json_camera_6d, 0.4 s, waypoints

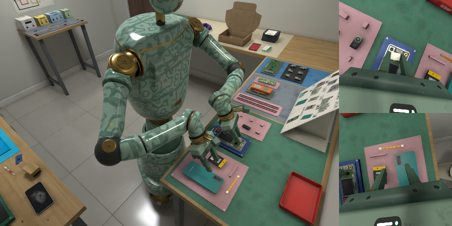R 169 199 772, 44 82 36, -58 57 -58, 50. L 317 112 907, 51 77 39, -44 62 -65, 26. Base. Camera 752, -4 -74 -67
{"right": {"position": [0.169, 0.199, 0.772], "rotation": [0.680, -0.050, -0.731, -0.583, 0.568, -0.581], "gripper": 0.050}, "left": {"position": [0.317, 0.112, 0.907], "rotation": [0.740, -0.162, -0.653, -0.440, 0.618, -0.652], "gripper": 0.026}, "base": [0.000, 0.000, 0.000]}

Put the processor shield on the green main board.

{"right": {"position": [0.169, 0.198, 0.772], "rotation": [0.680, -0.050, -0.731, -0.583, 0.568, -0.581], "gripper": 0.050}, "left": {"position": [0.309, 0.118, 0.906], "rotation": [0.649, -0.060, -0.759, -0.611, 0.554, -0.566], "gripper": 0.022}, "base": [0.000, 0.000, 0.000]}
